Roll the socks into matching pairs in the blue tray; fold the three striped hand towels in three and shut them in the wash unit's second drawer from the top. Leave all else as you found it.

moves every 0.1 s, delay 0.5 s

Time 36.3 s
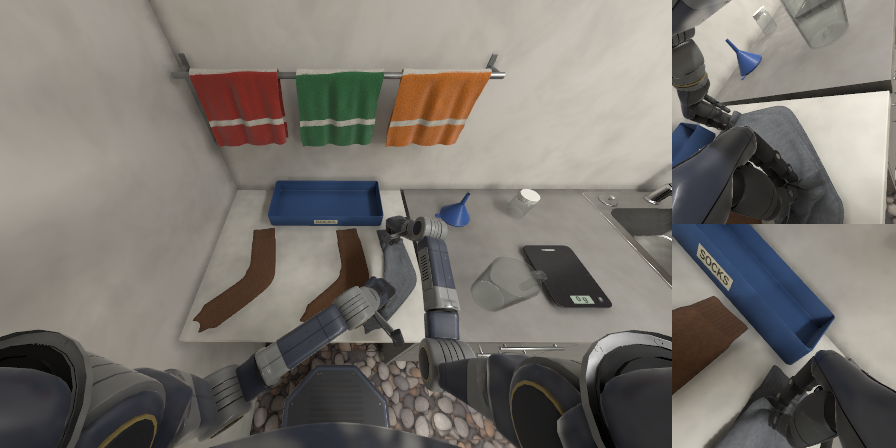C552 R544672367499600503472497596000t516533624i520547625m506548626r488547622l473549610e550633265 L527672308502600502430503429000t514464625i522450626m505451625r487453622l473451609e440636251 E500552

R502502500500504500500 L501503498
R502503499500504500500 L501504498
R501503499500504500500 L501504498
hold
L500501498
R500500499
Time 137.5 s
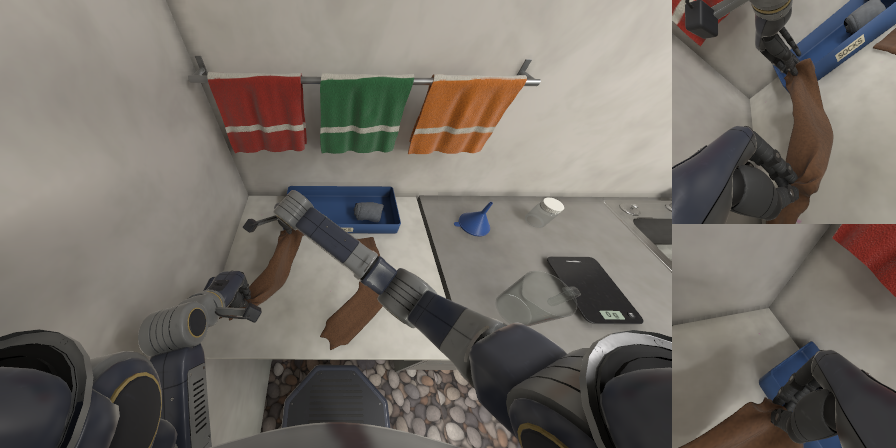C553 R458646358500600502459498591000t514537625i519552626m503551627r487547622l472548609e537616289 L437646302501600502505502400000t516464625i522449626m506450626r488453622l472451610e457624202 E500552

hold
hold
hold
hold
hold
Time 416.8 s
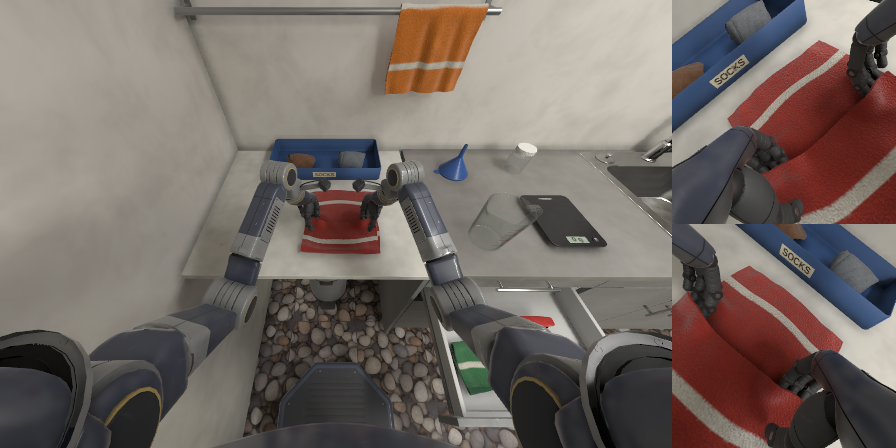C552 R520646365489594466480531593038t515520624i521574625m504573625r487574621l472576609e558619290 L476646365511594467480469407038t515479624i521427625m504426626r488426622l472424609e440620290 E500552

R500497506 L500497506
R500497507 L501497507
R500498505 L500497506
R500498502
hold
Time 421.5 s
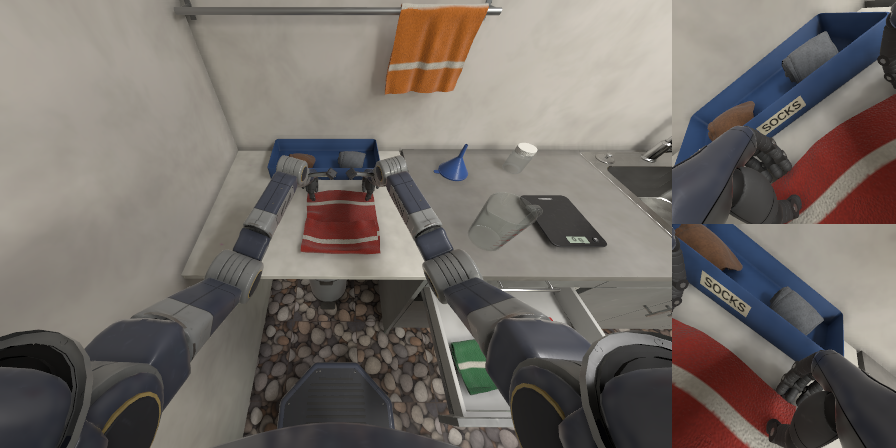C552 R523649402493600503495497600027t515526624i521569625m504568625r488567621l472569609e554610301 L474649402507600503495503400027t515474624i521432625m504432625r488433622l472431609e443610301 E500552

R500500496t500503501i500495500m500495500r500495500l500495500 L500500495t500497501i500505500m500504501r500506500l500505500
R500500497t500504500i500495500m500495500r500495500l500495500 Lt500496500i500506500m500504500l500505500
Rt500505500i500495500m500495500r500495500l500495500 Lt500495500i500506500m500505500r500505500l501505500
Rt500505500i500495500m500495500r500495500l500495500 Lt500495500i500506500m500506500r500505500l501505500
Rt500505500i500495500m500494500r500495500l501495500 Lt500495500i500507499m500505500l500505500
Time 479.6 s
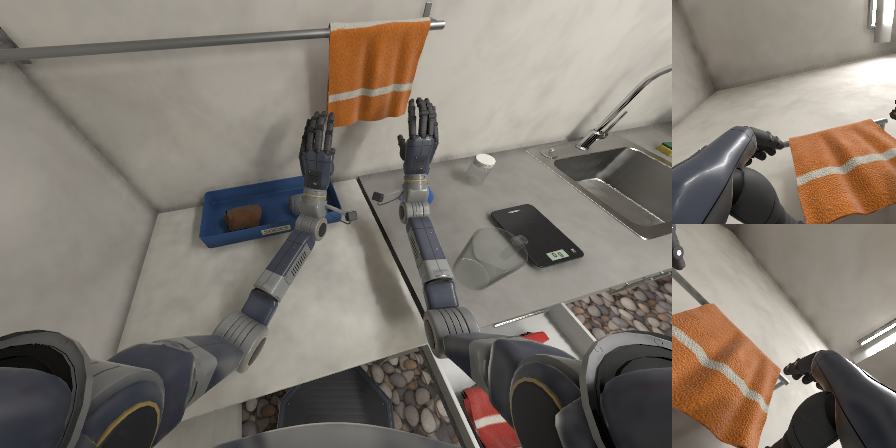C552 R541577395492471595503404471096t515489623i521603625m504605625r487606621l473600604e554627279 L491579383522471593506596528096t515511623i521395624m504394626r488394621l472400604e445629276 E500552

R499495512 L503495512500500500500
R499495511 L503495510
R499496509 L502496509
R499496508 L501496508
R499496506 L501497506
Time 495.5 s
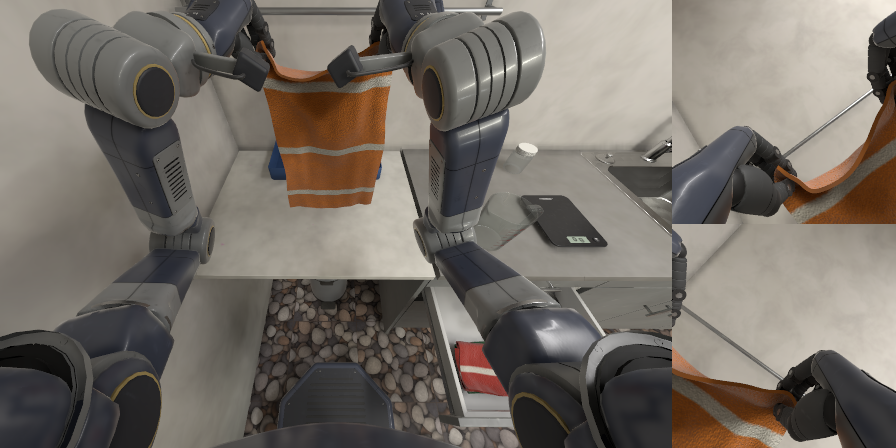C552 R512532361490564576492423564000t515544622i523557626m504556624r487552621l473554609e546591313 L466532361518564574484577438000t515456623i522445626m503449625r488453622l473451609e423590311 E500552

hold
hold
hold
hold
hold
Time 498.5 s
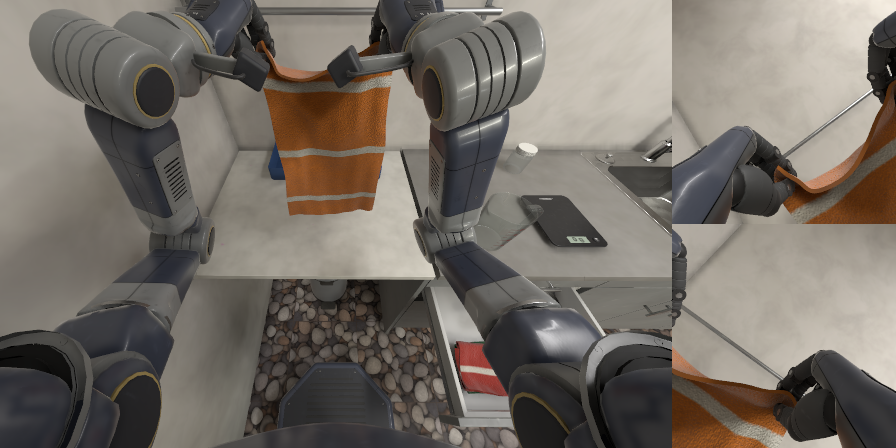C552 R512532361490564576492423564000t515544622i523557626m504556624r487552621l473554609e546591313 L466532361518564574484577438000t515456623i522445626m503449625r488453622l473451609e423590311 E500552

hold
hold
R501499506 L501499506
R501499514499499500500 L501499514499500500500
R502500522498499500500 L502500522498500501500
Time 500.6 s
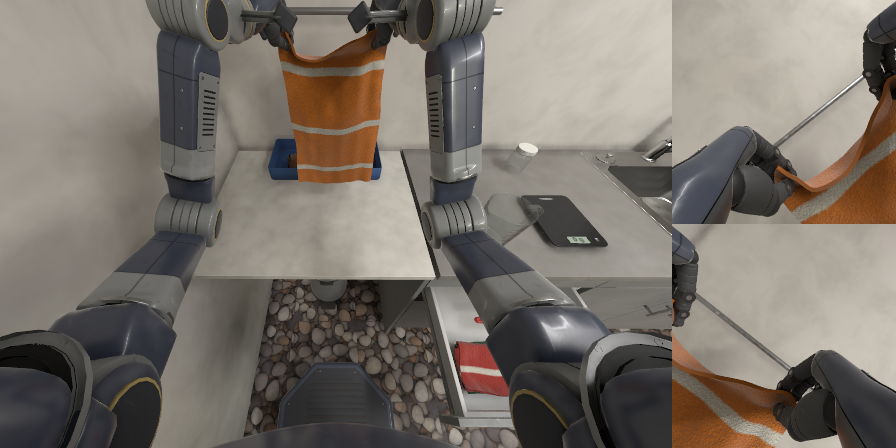C553 R515536398487575565485434574000t515544622i523557626m504556624r487552621l473554609e548583316 L469536398516575564482566427000t515456623i522445626m503449625r488453622l473451609e429582315 E500552

R502507504497499500500 L503507504497500501500
R502506501497498500500 L503507501497500501500
R502507499498499499500 L502508499e498500500
R502510498498500499500 L502509498498500500500
R502512497498500499500 L501512497498500500500
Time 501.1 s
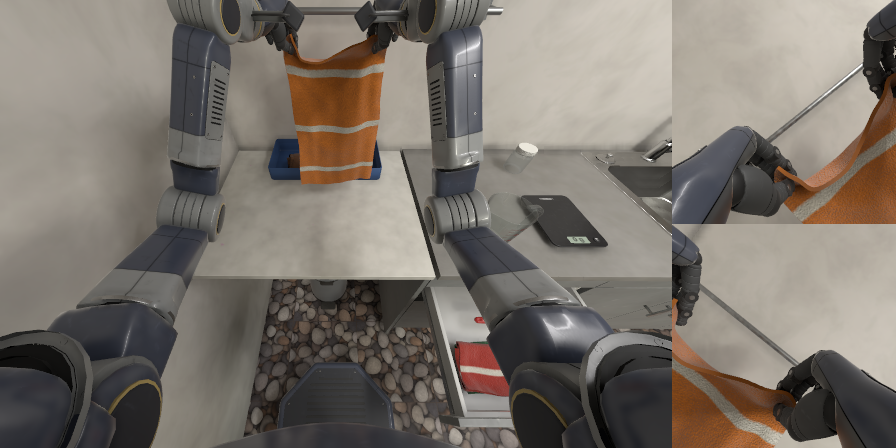C553 R516540404486579560482438577000t515544622i523557626m504556624r487552621l473554609e549581316 L470540404515579559481561423000t515456623i522445626m503449625r488453622l473451609e431579316 E500552

R502514495498500500500 L502514495498500501500
R502516494498500500500 L502516494498500501500
R502516494498500499500 L502516494498500500500
R501517493498500499500 L501517493498500500500
R501518490498500500500 L501518490497500500500
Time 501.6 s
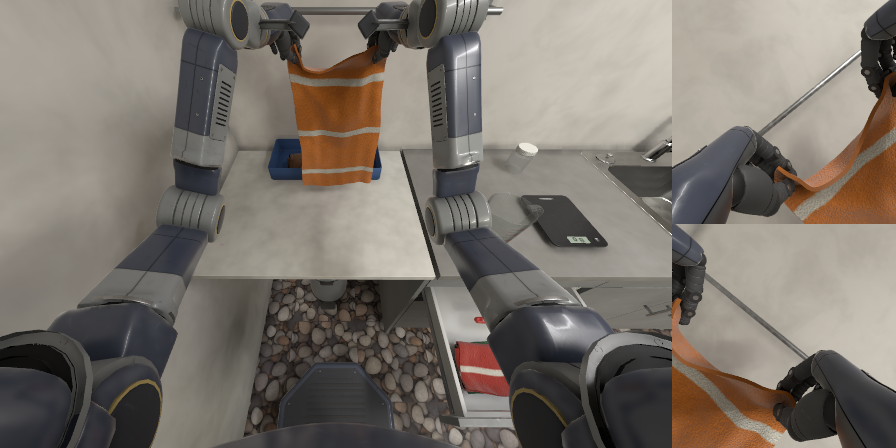C553 R517545405486582556480442579000t515544622i523557626m504556624r487552621l473554609e549581316 L471545405514582556481557420000t515456623i522445626m503449625r488453622l473451609e431579316 E500552

R501519487497500501500 L500519486
R501520482497500501500 L500520482498500500500
R500521478498500500500e505520490 L500521478497500500500
R500522475498500500500e506521488 L500521475497499500500
R500523473497500501500 L500522473497499499500
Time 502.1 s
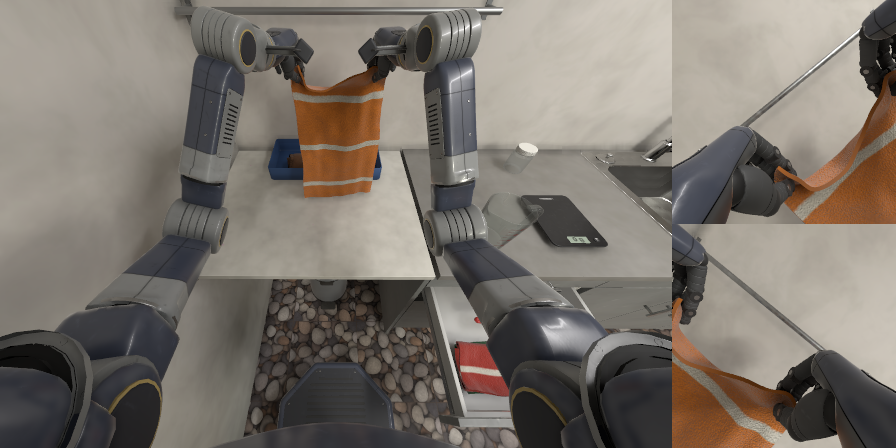C553 R518554402487584553480446581000t515544622i523557626m504556624r487552621l473554609e550588314 L472554402513584552480554418000t515456623i522445626m503449625r488453622l473451609e431585314 E500552

R500523471497501501500 L501523471497500499500
R500524469497500500500 L501524469497500500500
R500524469497500500500 L500524469497500500500
R501524469497500500500 L500524469
R500523470497500500500 L500524470497500500500
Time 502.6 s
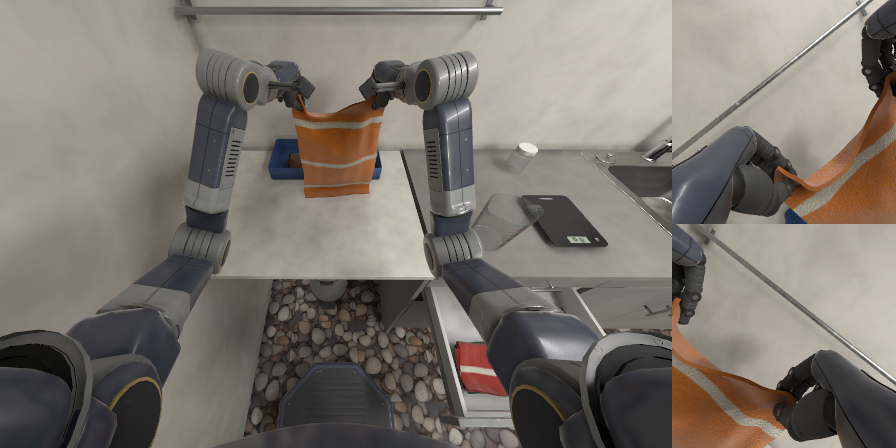C553 R518566392486586549481449584000t515544622i523557626m504556624r487552621l473554609e553599309 L472566391513586549481551416000t515456623i522445626m503449625r488453622l473451609e429596309 E500552

R500523472497500500500 L500523471497500500500e497519481
R500523473497500500500 L500522473497500500500e497518480
R500522474496500501500 L500522474496500500500
R500522475496500501500 L500522475496500500500
R500523475496500500500 L501522475496500500500
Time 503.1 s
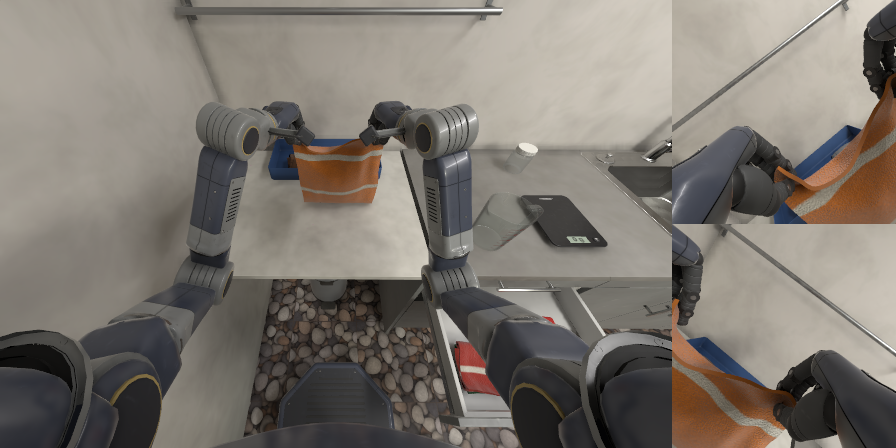C552 R518580375485588545482453586000t515544622i523557626m504556624r487552621l473554609e553613298 L472580375514588545482547414000t515456623i522445626m503449625r488453622l473451609e428610299 E500552

R500522475496500500500 L500522475496500500500
R500522475496500500500 L500522475496500499500
R500522475496500500500 L500522475496500499500
R500522475496500500500 L500522475496500500500
R500522475496500500500i497483493 L500522475496500500500
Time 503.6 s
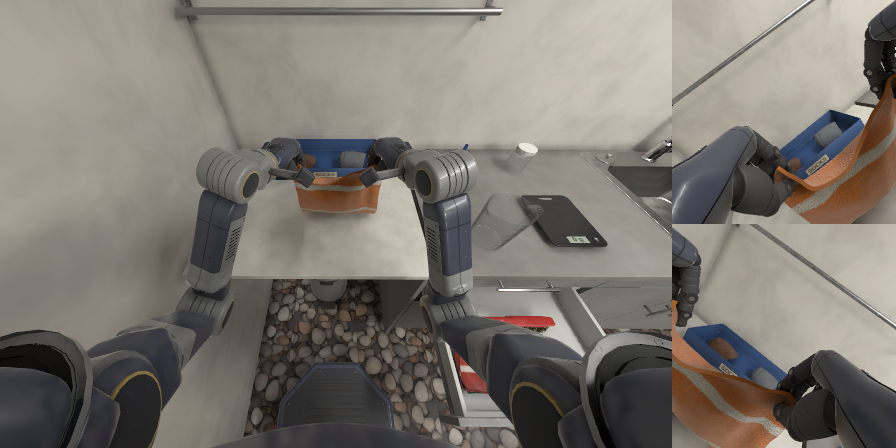C552 R518593361485590540482458589000t515543623i523557625m504556624r487552621l473554609e553623286 L472593361515591540482542411000t515456623i522445626m503449625r488453622l473451609e428620288 E500552

R500521476496500500500 L500521475496500500500
R501520478496500500500 L500520477496500500500
R501518480496500500500i499482493 L500518480496500500500
R500514484 L500514484497500500500
R500509488498500500500 L500509488498500500500
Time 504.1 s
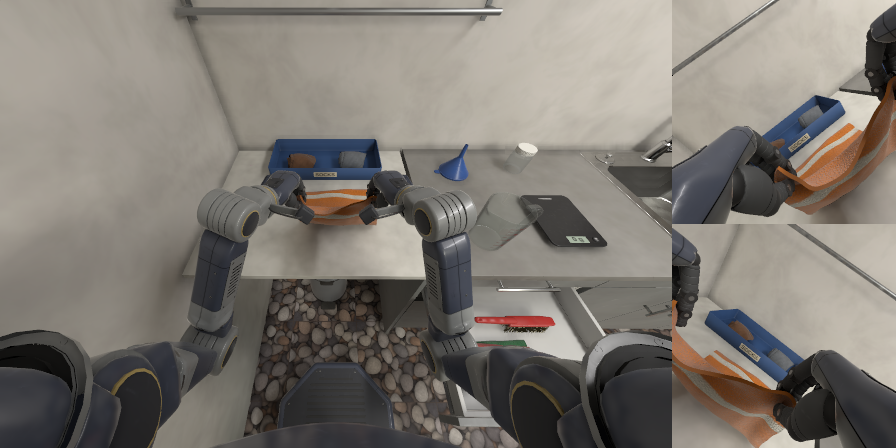C552 R518605348484593533483464592000t515543623i523557625m504556624r487552621l473554609e552631271 L472605348516593533483536408000t515456623i522445626m503449625r488453622l473451609e430629273 E500552

R500505493t504526487 L500505493
Rl500499500
hold
hold
hold
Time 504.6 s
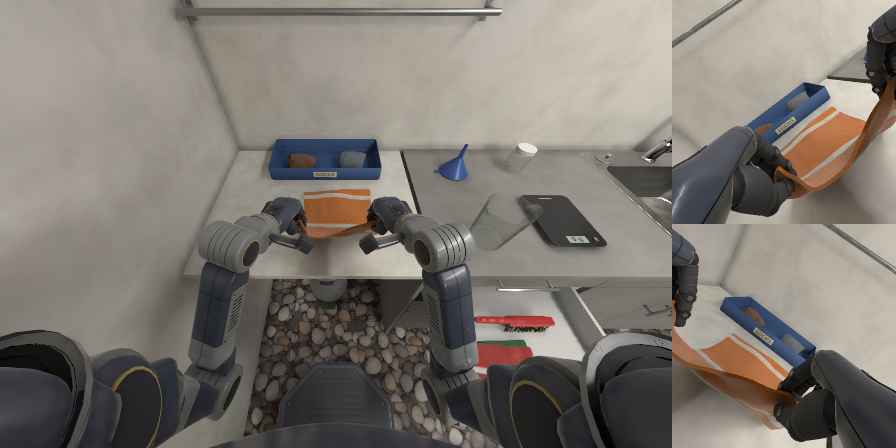C552 R518615338484595528483469594000t514543623i521557626m504555624r487552621l473554609e550635255 L472615337516595527483530406000t515456623i522445626m503449625r488453622l473451609e435634257 E500552

R500494504501500500500 L500494504501500500500
R500488510502500500500 L500488510502500500500
R500482516503500500500 L500482516502500501500
R500478521503500500500 L501478521503500501500
R500474523504500500500 L500474524504500500500
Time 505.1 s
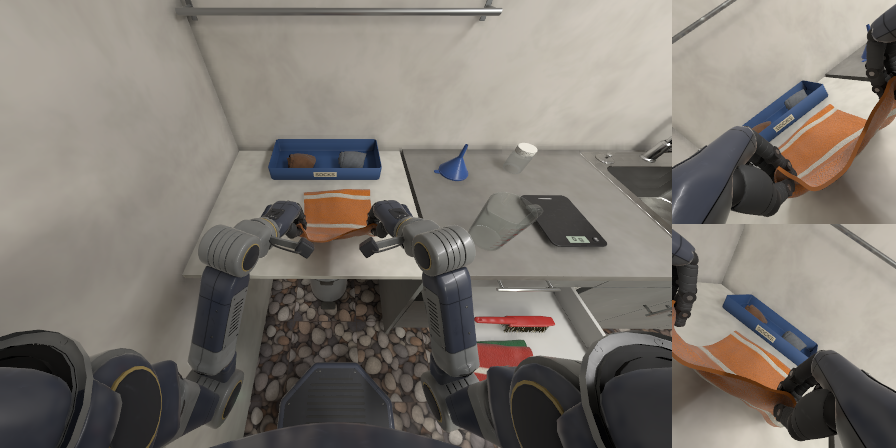C552 R518616337484595527483471594000t514543623i521557626m504555624r487552621l473553609e550635253 L472616336516595527483529406000t515456623i522445626m503449625r488453622l473451609e436635254 E500552

R500472524505500500500 L500472524504500500500
R500471524504500499500 L500472524505500500500e490482535
R500472524504500499500 L500472524505500500500
R500472524505500500500 L500472524505500500500
R500472524505500500500 L500472524505500500500
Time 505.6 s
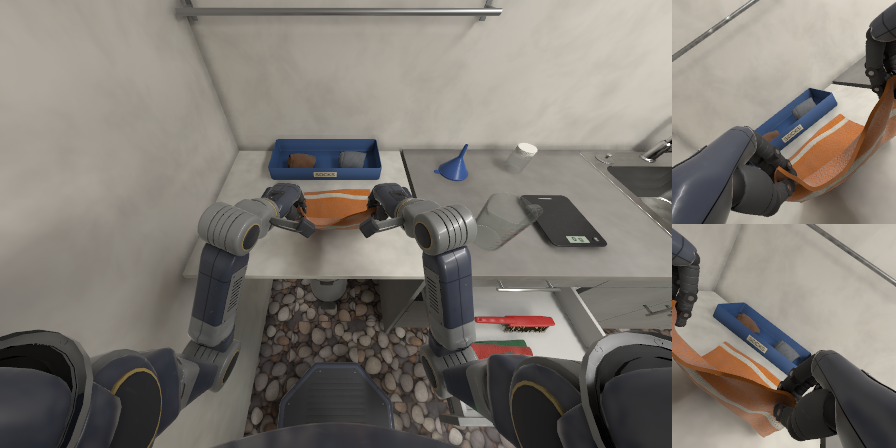C552 R518607345484594531483466593000t514543623i521557626m504556624r487552621l473553609e551633264 L472607345515594531483533407000t515456623i522445626m503449625r488453622l473451609e432632267 E500552

R500472524505500500500 L500472524505500500500
R500472524505500500500 L500472524504500500500
R500472524504500500500 L501472524504500501500
R500471524503499499500 L500472525504500501500
R500471525503499499500e503475524 L500471525503501501500
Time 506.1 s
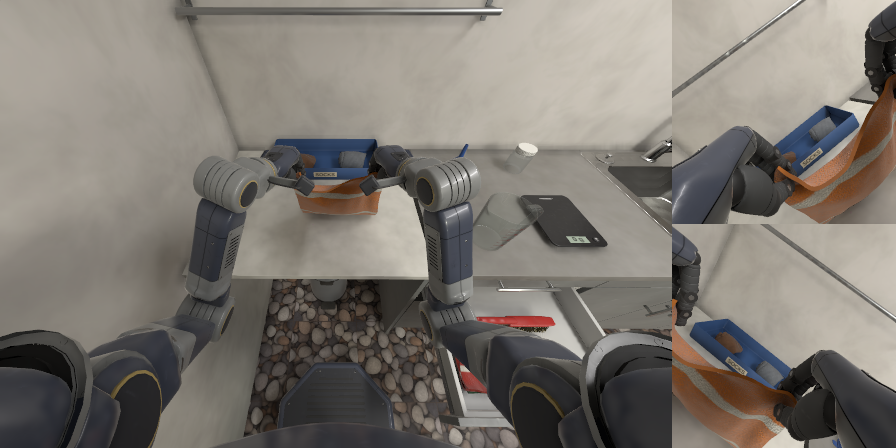C552 R518591361485591539482459589000t514544623i521557626m504556624r487552621l473553609e553623287 L472591360515591539482541411000t515456623i522445626m503449625r488453622l473451609e428620288 E500552

R500470525503500500500e503474522 L500470525503501500500
R501470525503500500500 L500470525503500500500
R500470524504500499500r500499500 L500471525503500501500
R500472523 L500472523503500501500
R500474522503500500500 L500473522504500500500
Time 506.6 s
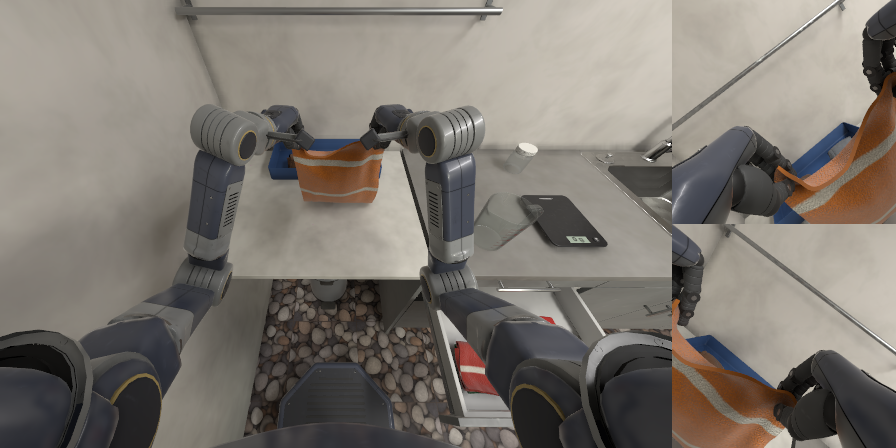C552 R518577374486589544481454587000t514544623i521557626m504556624r487552621l473553609e552613298 L472577373514589544481546413000t515456623i522445626m503449625r488453622l473451609e427610299 E500552

R500476521504499500500 L500476521504500500500
R500479519504499499500 L500479519503500501500
R500481517 L500482517503500501500
R500483515502500500500 L500484516
R500485514 L500485514502500499500
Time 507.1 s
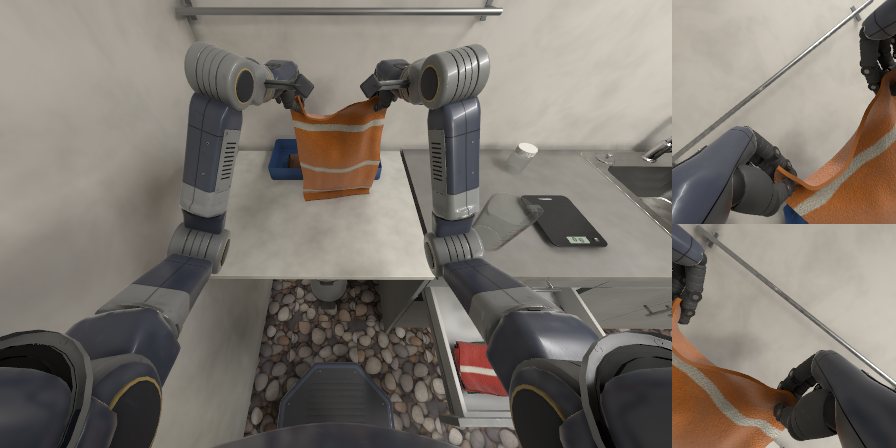C552 R518560389486586549480450584000t514544623i521557626m504556624r487551621l473553609e552596310 L472560389513586549480550416000t515456623i522445626m503449625r488453622l473451609e429593311 E500552

R500486513502501501500 L500486513502500499500
R500488512503501501500 L500488512502500499500
R500491511 L500491511502500500500
R500495510 L500495510502500500500
R500497510501500500500 L500498510
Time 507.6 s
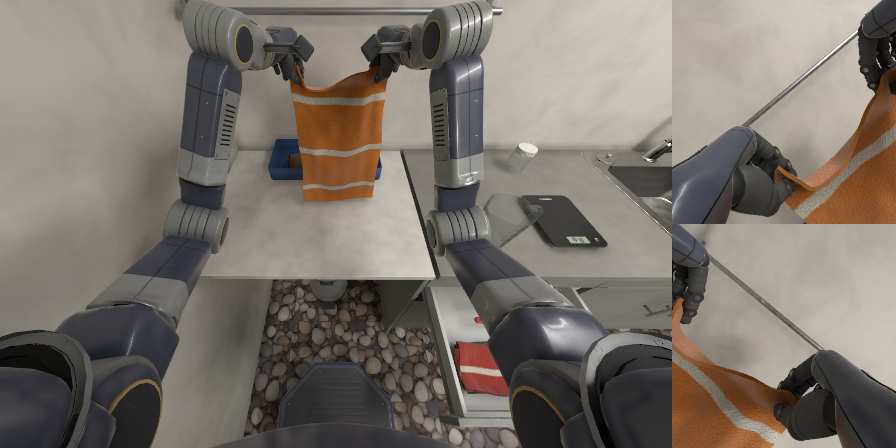C553 R518551399487585552479447582000t514544623i521557626m504556624r487551621l473553609e552588314 L472551399513585552480553418000t515456623i522445626m503449625r488453622l473451609e431585314 E500552

R501499510502500500500 L500499510
R501500509 L500499509501500500500
R500499509 L500499508
R500499508 L500499508501500500500
R500499506501500501500 L500499507
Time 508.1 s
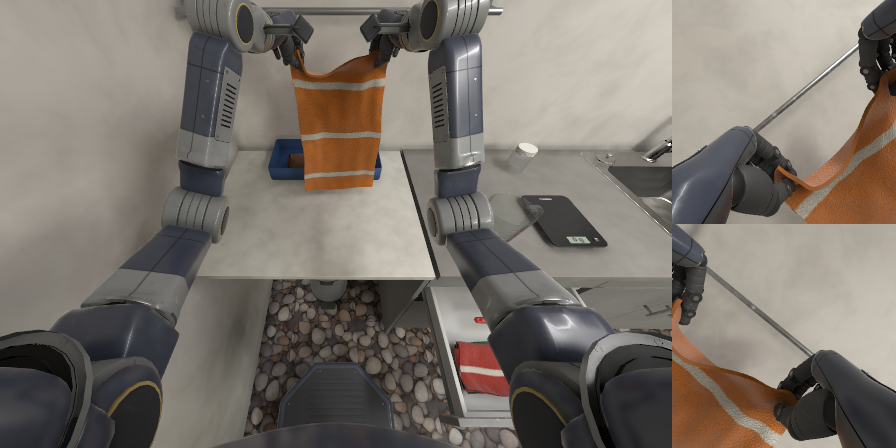C553 R518546406487583554480445581000t514544623i521557626m504556624r487551621l473553609e550582316 L472547406514583554480556419000t515456623i522445626m503449625r488453622l473451609e433580316 E500552

R500499505 L500499506
R500499504501500500500 L500499504501500500500
R500499502 L500499502
R500499500
hold
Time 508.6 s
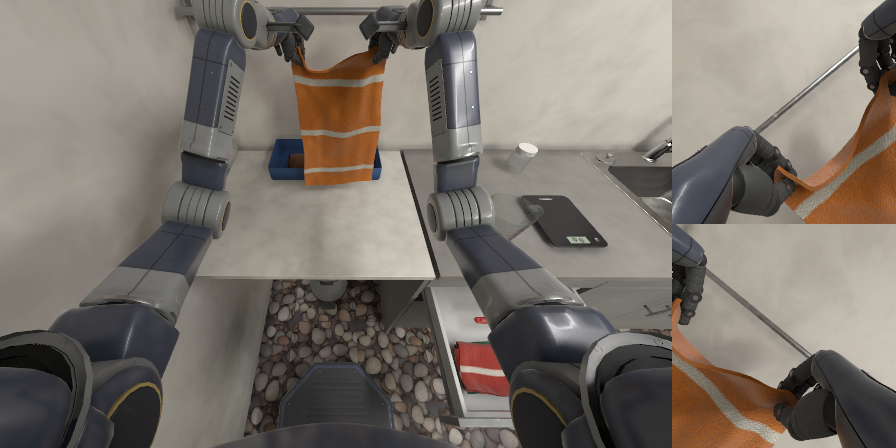C553 R518547412486582555480443580000t514544623i521557626m504556624r487551621l473553609e550579317 L472547412514583555480556420000t515456623i522445626m503449625r488453622l473451609e434577317 E500552

hold
hold
hold
hold
hold
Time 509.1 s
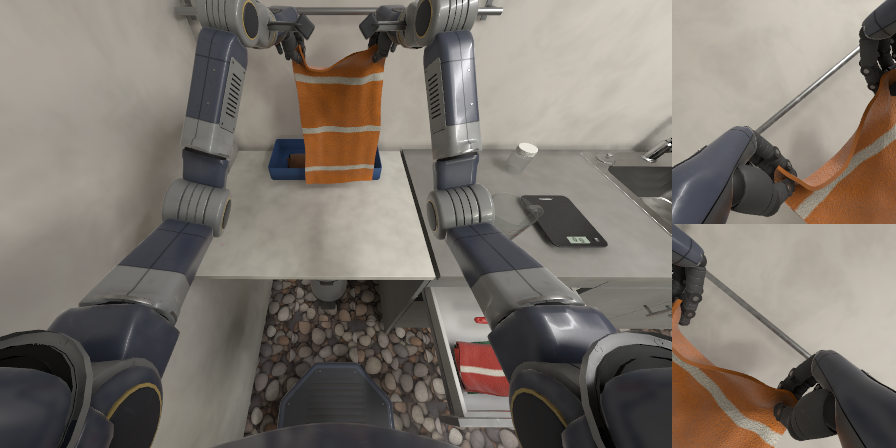C553 R518546414486582556480443579000t514544623i521557626m504556624r487551621l473553609e549578317 L472547414514582555480557420000t515456623i522445626m503449625r488453622l473451609e434576317 E500552

hold
hold
hold
hold
hold
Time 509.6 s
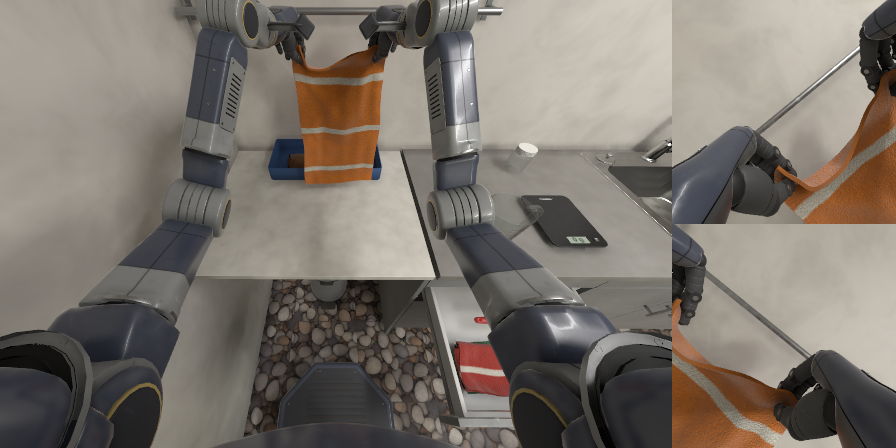C553 R518547414486582556480442579000t514544623i521557626m504556624r487551621l473553609e549578317 L472547414514582555480557420000t515456623i522445626m503449625r488453622l473451609e434576317 E500552

hold
hold
hold
hold
hold
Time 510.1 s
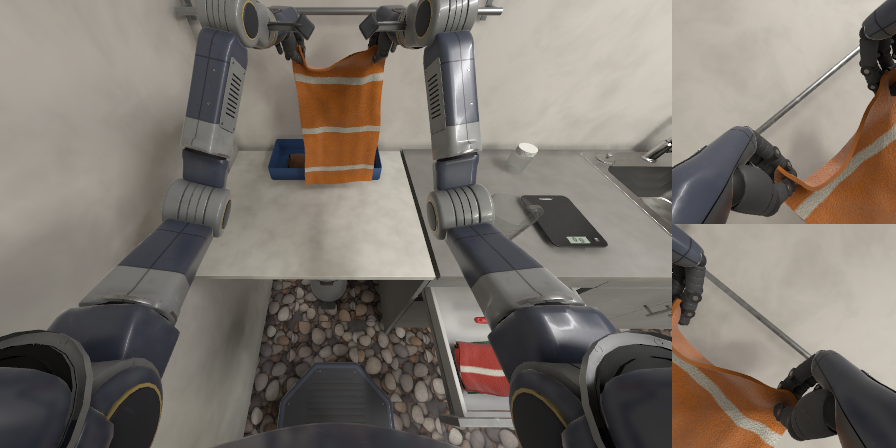C553 R518547414486582556480442579000t514544623i521557626m504556624r487551621l473553609e549578317 L472547414514582555480557420000t515456623i522445626m503449625r488453622l473451609e434576317 E500552

hold
hold
hold
hold
hold
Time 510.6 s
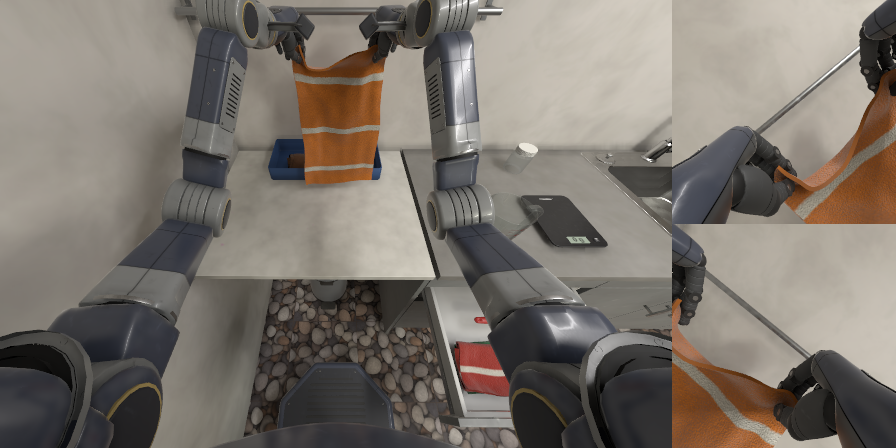C553 R518547414486582556480442579000t514544623i521557626m504556624r487551621l473553609e549578317 L472547414514582555480557420000t515456623i522445626m503449625r488453622l473451609e434576317 E500552

hold
hold
hold
R500501497 L500500497e497501499
R500503496 L500501496e496501499
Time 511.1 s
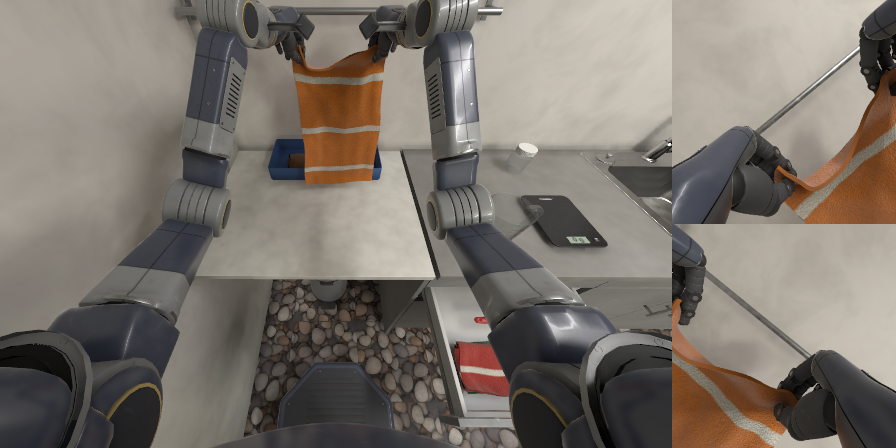C553 R518547414486582556480442579000t514544623i521557626m504556624r487551621l473553609e549578317 L472547414514582555480557420000t515456623i522445626m503449625r488453622l473451609e434576317 E500552

R500505494 L500502494
R500507491 L500503491
R501508489 L500505489
R501508488 L501505487
R500509486499500500500 L501507485499500500500
R500509484498500500500 L500508484498500500500
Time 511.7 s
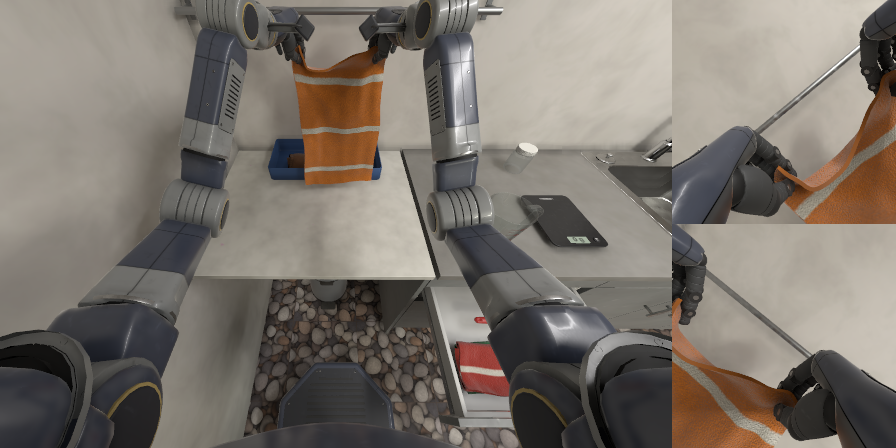C553 R518547413486582556480442579000t514544623i521557626m504556624r487551621l473553609e550579317 L472547413514582555480557420000t515456623i522445626m503449625r488453622l473451609e433576317 E500552

R500508482498500499500 L499509482
R500509481498500499500 L500509481498500501500
R500511480498499500500 L500511480
R500512480498499500500 L500512480498500500500
R500513480498500500500 L500514480498500499500
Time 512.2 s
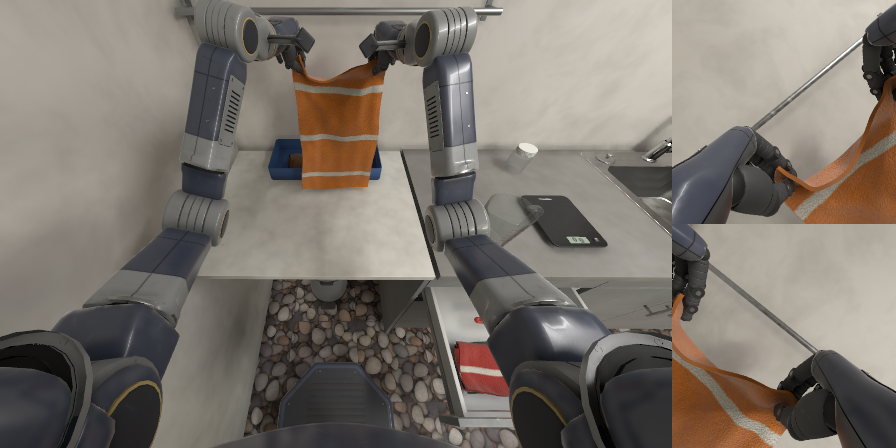C553 R518553407486582555480443580000t514544623i521557626m504556624r487551621l473553609e551587314 L472551407514583555480556420000t515456623i522445626m503449625r488453622l473451609e432583315 E500552

R500514479498500500500 L500515479498500499500
R500516478498500500500 L500516479498500500500
R500517478498500501500 L500517478498500500500
R500518478497500501500 L500519477497500500500
R500520477497500500500 L500520477497500500500
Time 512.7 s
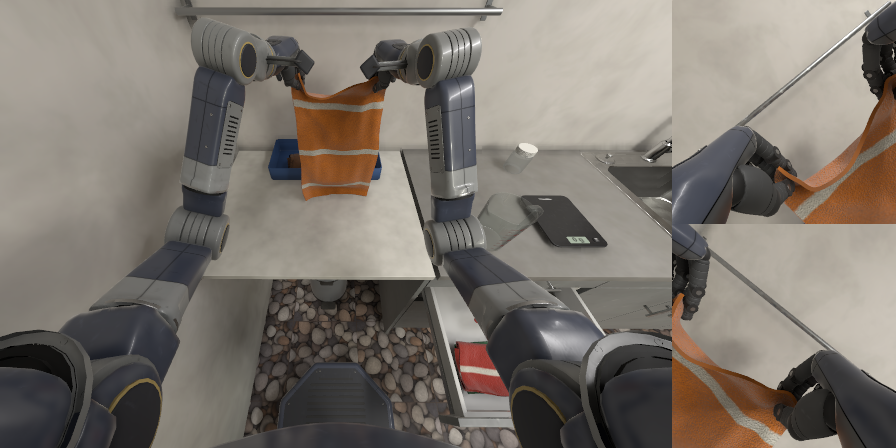C552 R518558398486584553480445581000t514544623i521557626m504556624r487551621l473553609e552594312 L472556398513584552480554418000t515456623i522445626m503449625r488453622l473451609e430589312 E500552

R500521476497501500500 L500521477497499500500
R500522476497501500500 L500522476497499500500
R500522476497500500500 L501522475497500499500e496518486
R500522476497500501500 L500522475497500499500
R500522476497500501500 L500522476497500500500
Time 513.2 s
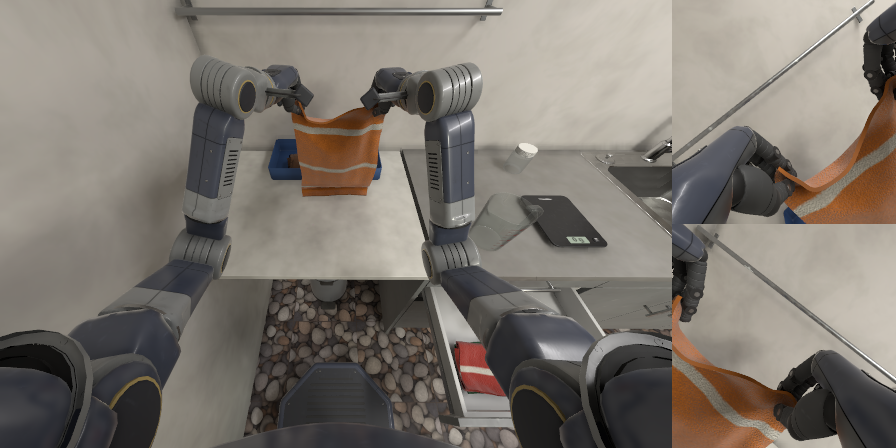C552 R518567387485586550480448583000t514544623i521557626m504556624r487551621l473553609e552603306 L472566387514586549480551416000t515456623i522445626m503449625r488453622l473451609e429600307 E500552

R500522476496500500500 L500522476496500500500
R500522476496500500500e503515480 L500523476496500500500
R500522476496500500500e503515479 L500522476496500500500
R501522476496500500500e501515479 L500521476496499500500
R500521476496500500500 L501521476496500500500
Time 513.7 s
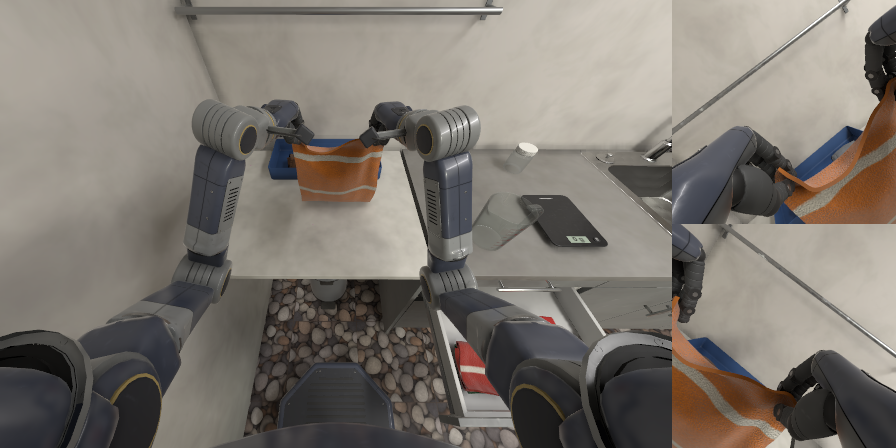C552 R518579374485588546482452586000t514544623i521557626m504556624r487551621l473553609e552614297 L472578374515588545482547414000t515456623i522445626m503449625r488453622l473451609e427610299 E500552

R500521476496500500500 L500522476496500500500
R500521476496500500500 L499522476496500500500
R500521476496500500500 L500522476496500500500
R500522476496500500500 L501521476496500500500
R500522476497500500500 L501521476497500499500
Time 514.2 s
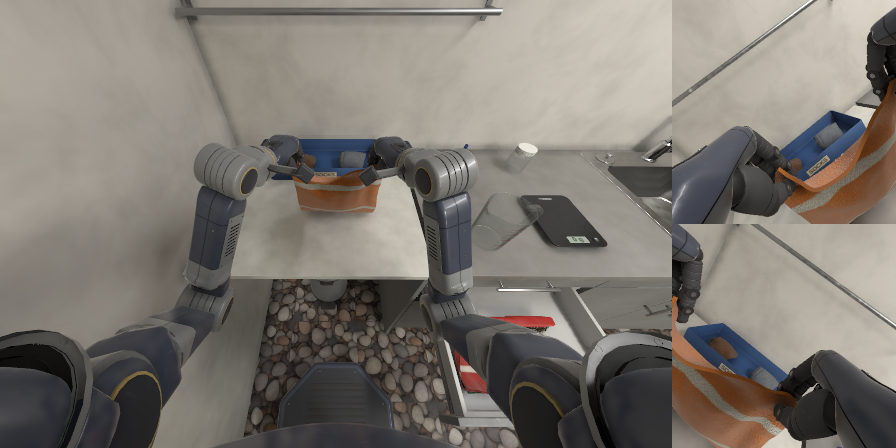C552 R518593360485591539482459589000t514544623i521557626m504556624r487551621l473553609e553625283 L472592360515591539483541410000t515456623i522445626m503449625r488453622l473451609e428622286 E500552

R500521477497500501500 L500521476497500500500
R500519478496500501500 L500520477496500500500
R500517480496500500500 L500517480496500500500
R500513485 L500514485
R500509490499500500500 L500510490499500500500
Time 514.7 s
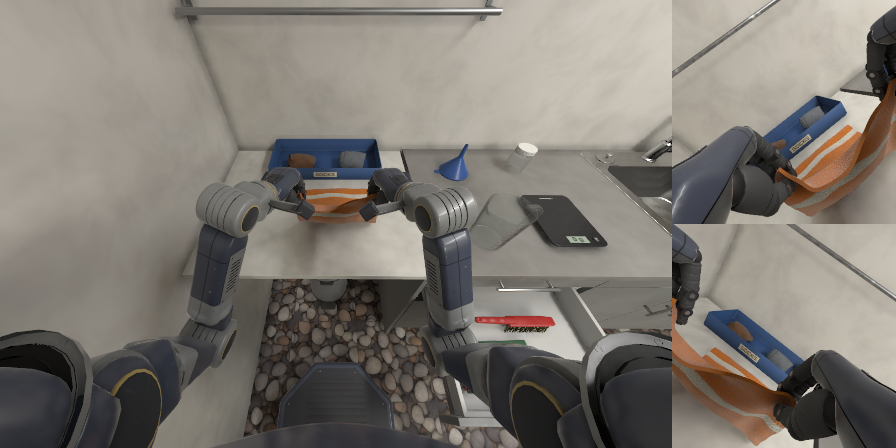C552 R518606347485593533482465592000t514544623i521557626m504556624r487551621l473553609e552632267 L472604347515593532483535408000t515456623i522445626m503449625r488453622l473451609e431630270 E500552

R500505494499500500500 L500505494
hold
hold
hold
hold
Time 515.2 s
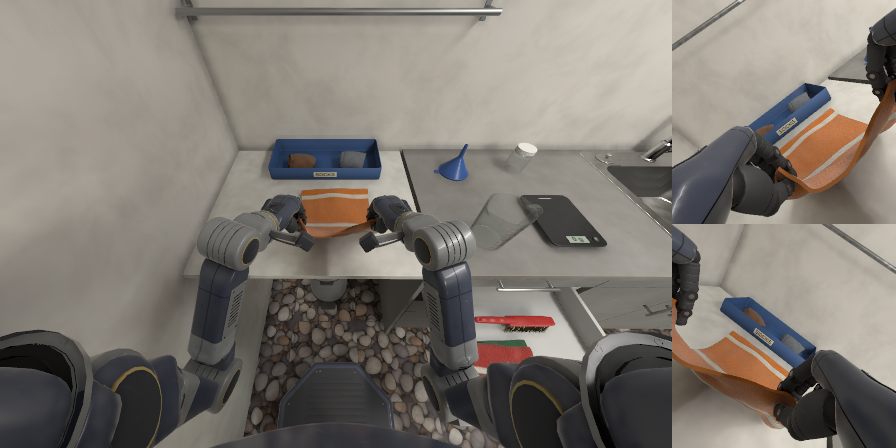C552 R518614338484595528483469594000t514543623i521557626m504556624r487551621l473553609e551635255 L472614338516595528483530406000t515456623i522445626m503449625r488453622l473451609e434634258 E500552

R500499496 L500499496499500500500
R500499494499500500500 L500499494
R500500491 L500500491499500500500
R500500490499500499500 L500500489498500500500
R500500488498500499500 L500499488498500501500
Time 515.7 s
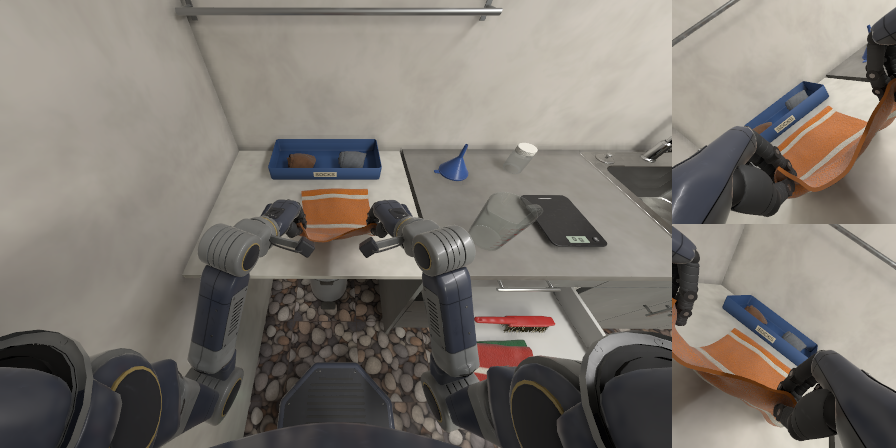C552 R518616337484595527483470594000t514543623i521557626m504556624r487551621l473553609e550635253 L472615336516595527483530406000t515456623i522445626m503449625r488453622l473451609e435635255 E500552

R500499487498500500500 L500499488
R500499488498500500500 L500500488498501500500
R500499489 L500500489
R500499492499500499500 L500499492499500501500
R500500494 L500499494499500501500
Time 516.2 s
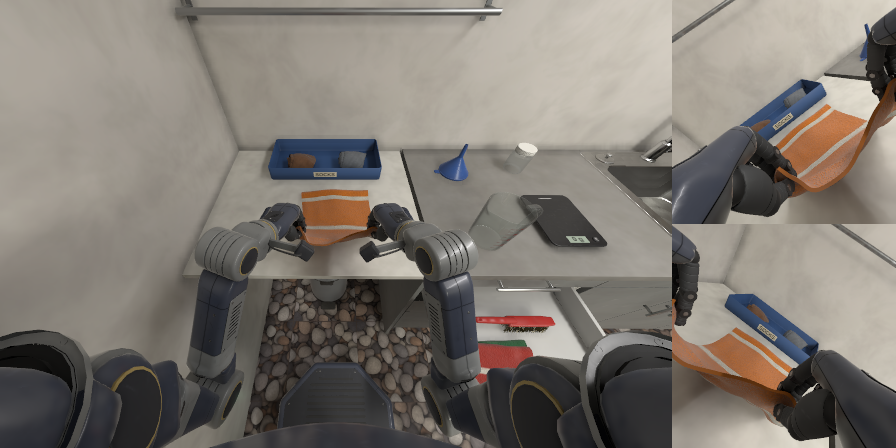C552 R518616334484595526483472594000t514543623i521557626m504556624r487551621l473553609e550635252 L472615333516596525483528405000t515456623i522445626m503449625r488453622l473451609e436635254 E500552

R500500496499499500500 L500499496
hold
hold
L500500499
hold
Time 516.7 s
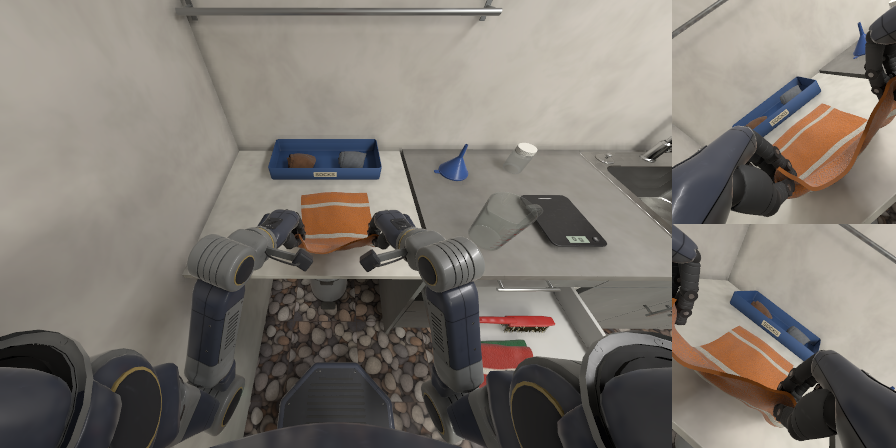C552 R518616328485596523483475595000t514543623i521557626m504556624r487551621l473553609e550636250 L472615328515596522482525405000t515456623i522445626m503449625r488453622l473451609e436635252 E500552

R500501502499500500500 L500501502499500500500
R500503507497500500500 L500504507497500500500
R500505513495500499500 L500507513494500500500
R499507518493500499500 L499509517492500501500
R498508521491500500500 L499510520492500501500
R498509522490500499500 L499510522491500501500
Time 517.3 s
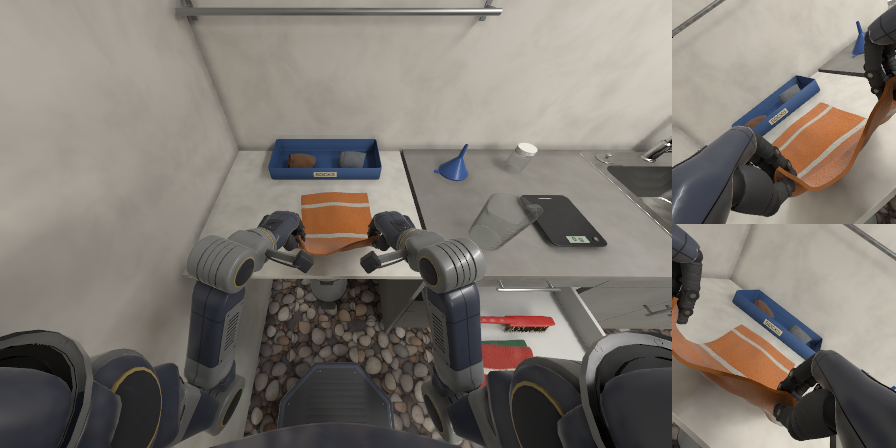C552 R518616327485596522482476595000t514543623i521557626m504555624r487551621l473553609e550636250 L472615327515597522482524405000t515456623i522445626m503449625r488453622l473451609e436635253 E500552

R499510522491500499500 L499510523491500501500
R499510523492500499500 L499510523491500500500e491489526
R499510523492500500500 L499510523492500500500
R499510523492500500500 L498511523492500501500
R499512521492500499500 L499512521492500501500
